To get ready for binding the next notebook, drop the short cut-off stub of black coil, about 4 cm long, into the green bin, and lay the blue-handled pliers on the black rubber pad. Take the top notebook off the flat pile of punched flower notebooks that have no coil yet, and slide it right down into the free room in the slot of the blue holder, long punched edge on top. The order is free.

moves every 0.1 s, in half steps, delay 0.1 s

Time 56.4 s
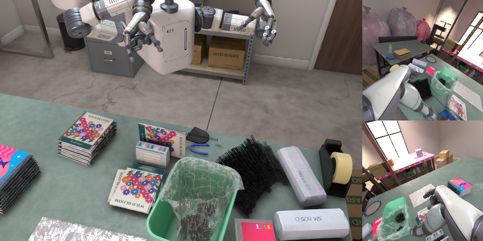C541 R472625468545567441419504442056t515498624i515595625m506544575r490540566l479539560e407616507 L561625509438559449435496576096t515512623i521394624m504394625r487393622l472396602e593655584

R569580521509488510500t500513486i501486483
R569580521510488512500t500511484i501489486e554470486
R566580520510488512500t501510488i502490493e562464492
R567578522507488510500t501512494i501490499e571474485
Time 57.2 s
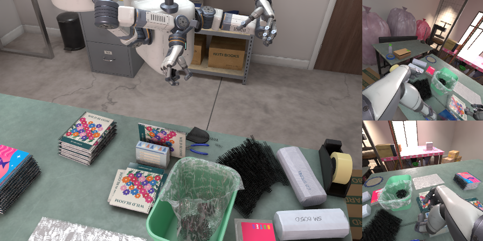C541 R501661477541580457429499430016t517526606i517569608m506544575r490540566l479539560e435605500 L561625509438559449435496576096t515512623i521394624m504394625r487393622l472396602e593655584

R563586515510488512500t501500500i500498500m501500500r500501500l501500500
R560588513509488510500t501502501m500500501l500500501
R557588510509488510500t500501500i500499501m500500501l500500501
R557590508510488512500t501509497i502490496m500500498r500500498l500500498e574554482
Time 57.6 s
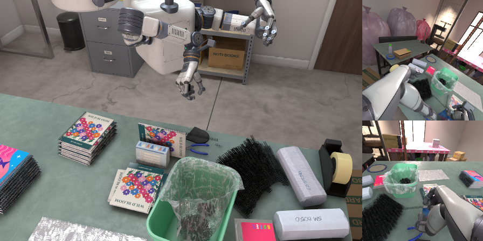C541 R514680481538586466435499424013t518527606i517566607m506544574r490540566l479539560e455610496 L561625509438559449435496576096t515512623i521394624m504394625r487393622l472396602e593655584

R554590507508488512500t500501500i500501500m500500501r500499500l501500500e568564484
R552594507510486512500m500500501e559580482
R549594504510486512500r500500501l500500501e551576489
R547594503510488512500e549578496
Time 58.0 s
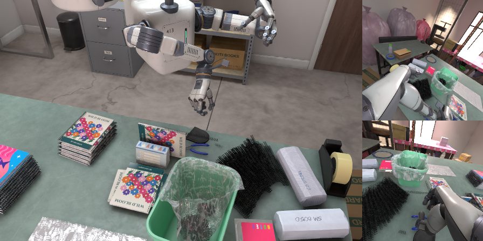C541 R526701483532592476443499418010t518530606i518565607m506544574r490540566l479539559e470624492 L561625509438559449435496576096t515512623i521394624m504394625r487393622l472396602e593655584

R549596502510488512500t500499500e543592498
R548594500509488510500e537588504
R542592500507488508500e532588509
R532586501504490507500e522582512
